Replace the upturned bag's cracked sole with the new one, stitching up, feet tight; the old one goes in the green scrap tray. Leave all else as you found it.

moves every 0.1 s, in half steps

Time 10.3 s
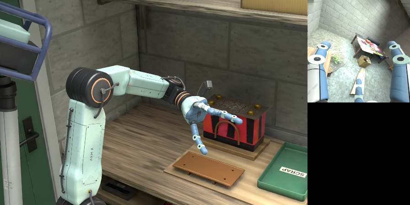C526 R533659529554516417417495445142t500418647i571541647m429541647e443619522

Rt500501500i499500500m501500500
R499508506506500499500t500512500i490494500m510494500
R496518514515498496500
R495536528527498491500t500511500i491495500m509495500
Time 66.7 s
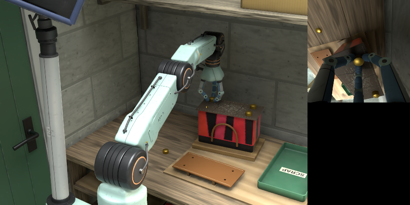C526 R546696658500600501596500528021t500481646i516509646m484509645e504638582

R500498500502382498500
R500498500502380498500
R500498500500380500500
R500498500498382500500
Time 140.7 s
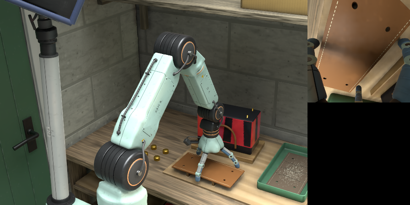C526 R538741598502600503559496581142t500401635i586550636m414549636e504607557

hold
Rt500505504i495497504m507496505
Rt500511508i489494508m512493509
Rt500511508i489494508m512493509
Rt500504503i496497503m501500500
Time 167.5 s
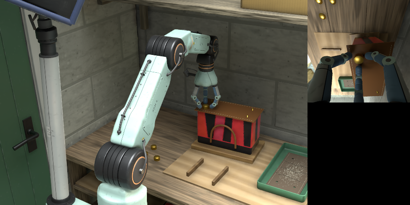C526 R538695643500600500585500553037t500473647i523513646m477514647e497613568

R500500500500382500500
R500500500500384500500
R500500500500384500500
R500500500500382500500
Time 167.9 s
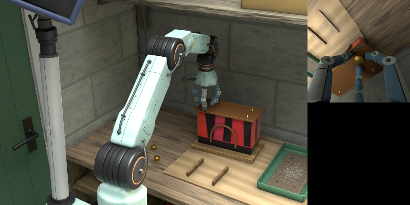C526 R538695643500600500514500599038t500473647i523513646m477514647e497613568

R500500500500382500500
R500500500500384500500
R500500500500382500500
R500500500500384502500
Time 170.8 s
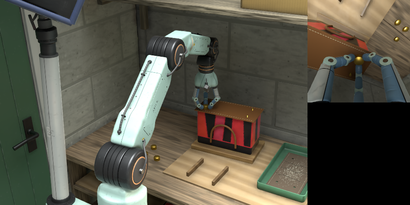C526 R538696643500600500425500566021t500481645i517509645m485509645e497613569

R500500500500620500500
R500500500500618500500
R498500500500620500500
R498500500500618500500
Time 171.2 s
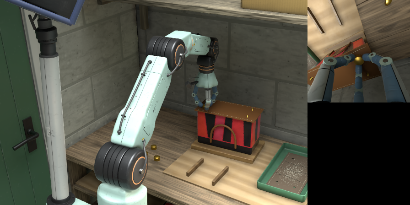C526 R538696643500600500505500600021t500481645i517509645m484509645e497613569

R498500500500618500500
R500500500500620502500
R500500502500620502500
R500500502500620500500
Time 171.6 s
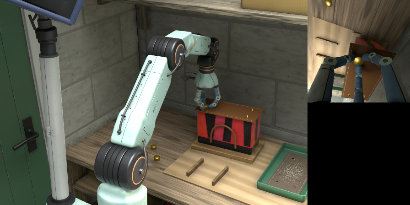C526 R538696642499600500573500568021t500481645i517509645m484509645e497613568

R500500502498618500500
R500500502498620500500
R500500502500618500500
R500500500500618500500
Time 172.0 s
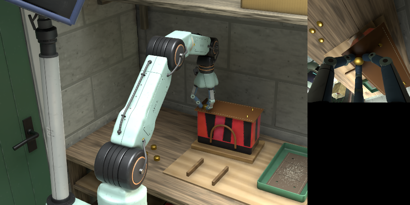C526 R538697643500600500597500476021t500481645i517509645m484510645e497613569

R500500500500618500500
R500500502500620500500i486496494m512491493
R500500502500620500500
R500500500498620500500
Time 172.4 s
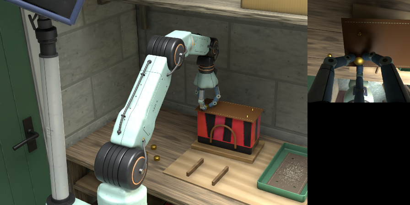C526 R538697643500600501542501409021t500482645i518507645m486512645e497613568

R500500500498618500500i484498493m510488493
R502500500498612500500i483500493m508486494
R500500500500572500500i482503493m506483493
R500502500i482504494m505482494
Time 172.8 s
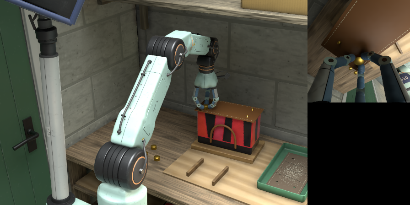C526 R538696643500600500471500404021t500482645i517505644m488514644e497613568

Ri483505494m505481493
hold
Ri486502495
hold
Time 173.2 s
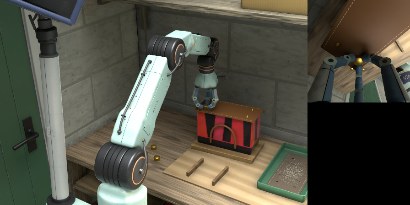C526 R538696642500600500469500405021t500481645i514509644m483510645e497613568

hold
Ri489500496m512486492
Ri492499496m513489493
R498498502t500504498i497499498m506495497
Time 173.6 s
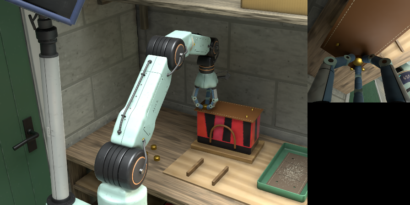C526 R538696642500600500469500405021t500481645i512510644m481509645e497613568

R498496502500496500500t500499500i501500500m500501500
R498492502500480500500t500497500i503501500m498501500
R498490502500458500500t500496500i504501500m497502500
R498492500500428500500i503501500
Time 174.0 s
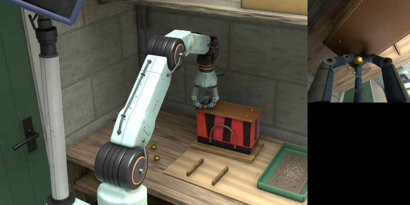C526 R538695643500600500479500402025t500479645i514511644m480510646e497613568

R500498500500402500500t500497500i504502501
R500500500500388500500t500497501i505502502
R500500500502384500500t500497501i505502502m499501500
R500500500502384500500i504501501
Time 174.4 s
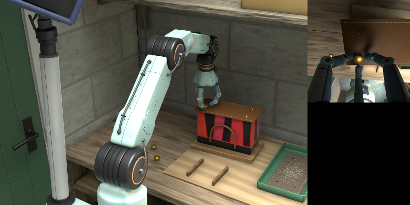C526 R538695643500600500550500413032t500475645i519513645m478512646e497613568

R500500498502384500500t500498501i503500501m499501501
R500500500500384500500m499501501
R502500500500386500500
R500502500500384500500
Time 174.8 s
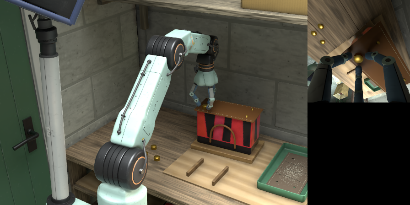C526 R538695643500600500600500492037t500473647i523513646m477513647e497613568

R500500500502384500500
R500500500502382500500
R500500500500382500500
R500500500500384500500
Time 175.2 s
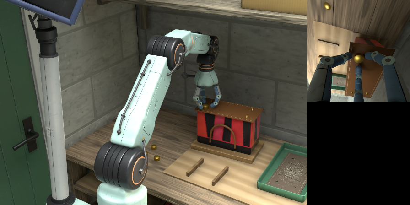C526 R538695643500600500570500571037t500473647i523513647m477513647e497613568

R500500500500384500500
R500500500500384500500
R500500500500384500500
R500500500502382500500
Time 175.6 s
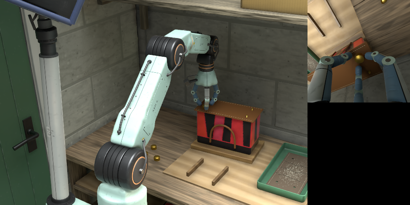C526 R538695643500600500502500600037t500473647i523513647m477513647e497613568

R500500500502384500500
R500500500500384500500
R500500500500384500500
R500506500500382500500
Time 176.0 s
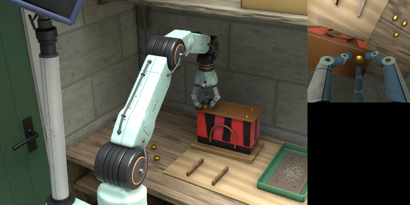C526 R538695643500600500418500558037t500473647i523513647m477513647e497613568

R500512500500384500500
R500510500500420500500
R500504500502466500500
hold
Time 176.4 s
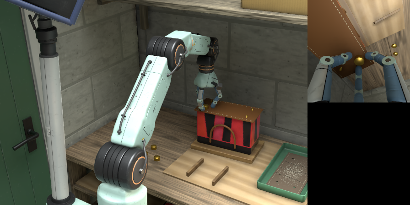C526 R538696643500600500400500502037t500473647i523513647m477513647e497613569

hold
Rt500502500i498499500m503499500
R500500500500502500500t500509500i493496500m508496500
R500500500500504500500t500505498i493496497m507496497
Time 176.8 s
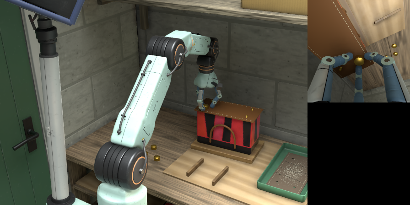C526 R538696643500600500400500503029t500478647i520511647m480511647e497613569

R500500500500506500500t500510496i487493494m513492494
R500500500498518500500t500512494i484491491m517490491
R500500500498536500500t500511496i485492493m516491492
R502500500500570500500t500507498i488494495m513493494
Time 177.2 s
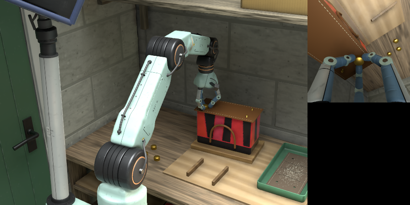C526 R538697643500600499403500523021t500482644i517507645m484511645e497614569

R502500500500602500500t500505499i490497497m509493496
R500500498500618500500t500505498i486499495m508490495
R500500500500620500500t500507497i483502494m507485494
R502500500498620500500t500508496i482504494m507481493
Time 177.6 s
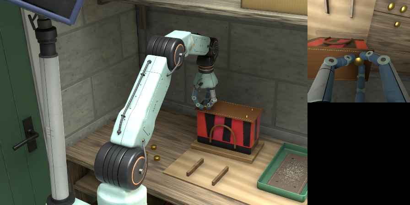C526 R537696642500600500445500583021t500483645i517501644m488516645e497613568

R502500502498620500500t500509496i482507494m507478492
R504500502500620500500i483510495m504475492
R506500501500622500500i484512496
R508500499500622500500t501509496i486514497
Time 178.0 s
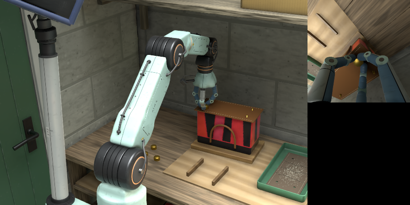C526 R536697643499600500540500592017t500483645i513497642m495519643e497613569

R508500499500614500500t501509496m499474494
R509500495500572500500t501510495i488514498
hold
R509500491t501511494m494477496
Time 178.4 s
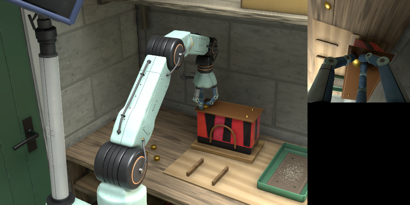C526 R536697644499600501574500567015t500482645i512502642m498516642e497613569

hold
R509500491498502498500t501509496i494504499m496484498
Rt500503499i497502500m500496500
Rt500499500i501501500m499500500
Rt500497500i502503500m496501500
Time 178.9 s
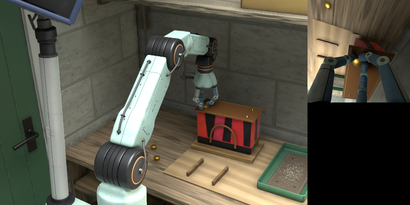C526 R537697643500600500575500566018t500481645i514501643m500518642e497613569

Rt500495500i503504500m493501501
R504502497500500500500t500492501i507508502m482500504
Rt500493502i508510504m480500505
Rt500497501i509511504m478496504
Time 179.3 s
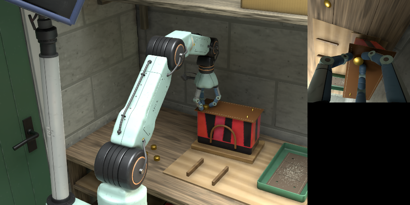C526 R538697642500600500575500566028t500475645i520505643m490518643e497613568

Ri503508502m490496502
R500498502i500504501m497496501
R500494500
R500484500502498498500
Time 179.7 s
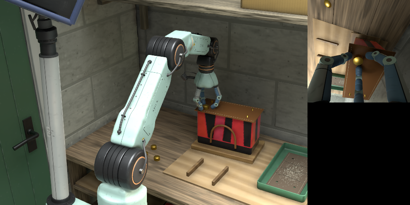C526 R538696643500600500575500566039t500473646i524514646m476514646e497613569

R496470500506496497500
R480460500515492494500
R460458499521486490500
R432472500526482485500
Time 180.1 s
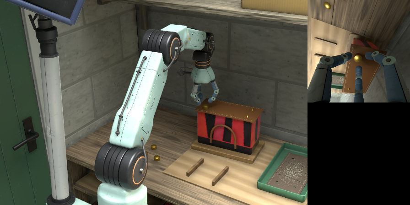C526 R534689643504599510570490570038t500473646i524514647m477514647e492605562

R411494501530478483500
R401520502526474485500
R405542503514474488500
R415566506501474494500
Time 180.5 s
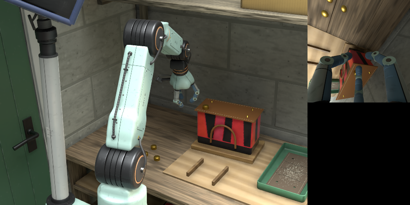C526 R514692644512595528555470578038t500473646i524514647m477514647e481594552

R427584507490474499500
R433592506486474500500
R435592504486474500500
R435590504486474502500
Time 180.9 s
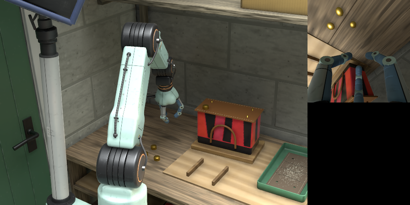C526 R499711645508597522538477590038t500473646i524514647m477514647e478600562

R437590505486474502500
R443582505488478503500
R449572504490480503500
R462554501492484503500
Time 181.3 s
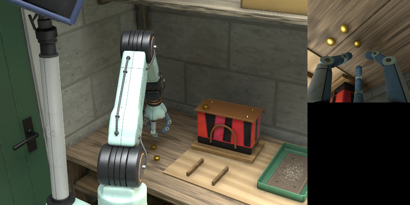C526 R487727646504599514524486596038t500473646i524514647m477514647e475609573

R476536501494490503500
R488516501
R498504500
hold
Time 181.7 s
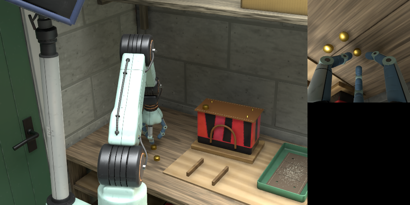C526 R482733646502599510518490598038t500473646i524514647m477514647e475612576

hold
R500514502494500501500
R500528502488498503500
R502536502486498502500
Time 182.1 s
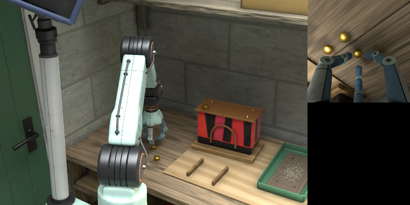C526 R482736646501600506517494598038t500473646i524514647m477514647e475615578

R502538500488500503500
R500532500
R500524500498500500500
R500514500
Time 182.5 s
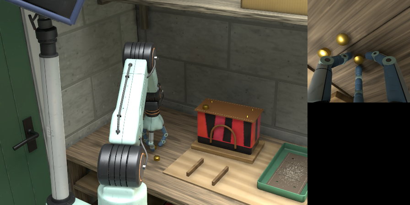C526 R483743646499600500517500599038t500473646i524514647m477514647e476621583

hold
hold
Rt500511500i490494500m509495500
Rt500502499i497498499m503498499
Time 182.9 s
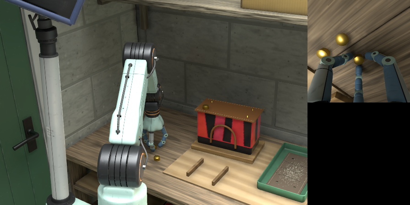C526 R483743646500600500517500599030t500478646i521512647m480512647e476621583

Rt500505498i491495497m508495497
Rt500509496i487493494m513493494
Rt500511496i486492494m514492494
Rt500510497m512494495
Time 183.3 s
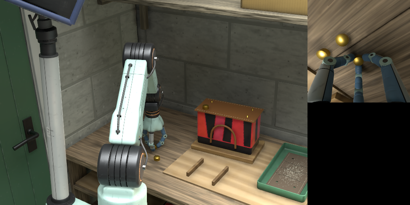C526 R483744645500600500517500599021t500480645i516509645m484509645e476621583

Rm511494495
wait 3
R500500502
hold
R500490500502496500500
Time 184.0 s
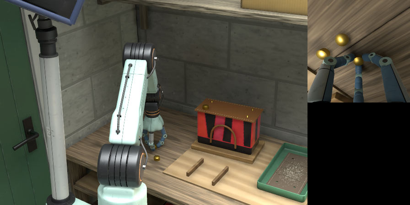C526 R483744646500600500517500599021t500481645i516509645m484509645e476621583

R500476498504490498500
R508452501508476497500
R522428503513454493500
R540410505513434490500
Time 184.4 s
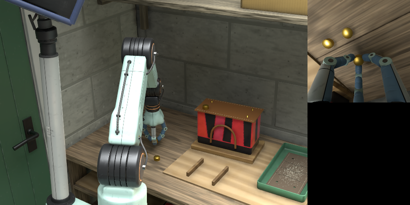C526 R485734646502600506497494600021t500481645i516509645m484509645e476614577

R556404507512418485500
R568404508510408481500
R571404509511404479500
R571402511509404475500
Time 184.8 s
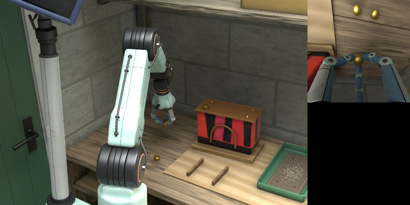C526 R498713648506598518436490576021t500481645i516509645m484509645e479603566

R569402510508406471500
R571406511506406468500
R577412511502404468500
R591426515493400471500
